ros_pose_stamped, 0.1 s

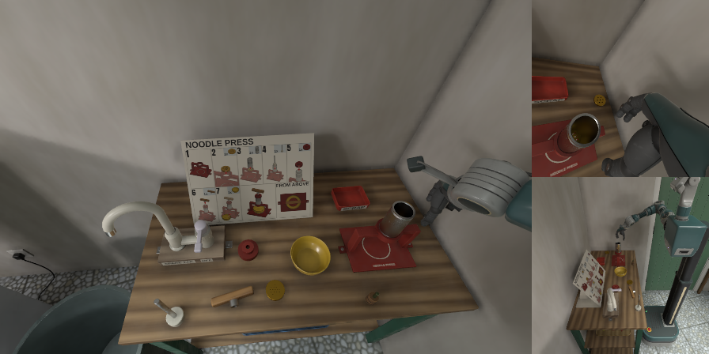R 426 -429 1057, -1 1 -100, 74 -68 -1, 67, tips 15 6 124, 24 87 125, 6 88 125, -10 40 66, -21 39 60. Base. Camera 130 -12 1542, 66 -5 -75, -7 -100 0
pose: {position: {x: 0.4259, y: -0.4292, z: 1.0569}, orientation: {x: -0.915, y: -0.402, z: 0.001, w: 0.005}}
gripper: {position: 0.0666}
thumb: {thumb_x: 0.0150, thumb_y: 0.0058, thumb_z: 0.1240}
index: {index_x: 0.0238, index_y: 0.0872, index_z: 0.1252}
middle: {middle_x: 0.0062, middle_y: 0.0878, middle_z: 0.1248}
ring: {ring_x: -0.0099, ring_y: 0.0405, ring_z: 0.0661}
little: {little_x: -0.0210, little_y: 0.0392, little_z: 0.0595}
base: {forward: 0.0000, left: 0.0000, turn_left: 0.000}

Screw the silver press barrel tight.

pose: {position: {x: 0.4322, y: -0.4223, z: 1.0550}, orientation: {x: -0.879, y: -0.477, z: -0.002, w: 0.007}}
gripper: {position: 0.0663}
thumb: {thumb_x: 0.0153, thumb_y: 0.0057, thumb_z: 0.1239}
index: {index_x: 0.0243, index_y: 0.0872, index_z: 0.1253}
middle: {middle_x: 0.0060, middle_y: 0.0883, middle_z: 0.1251}
ring: {ring_x: -0.0099, ring_y: 0.0405, ring_z: 0.0662}
little: {little_x: -0.0207, little_y: 0.0393, little_z: 0.0596}
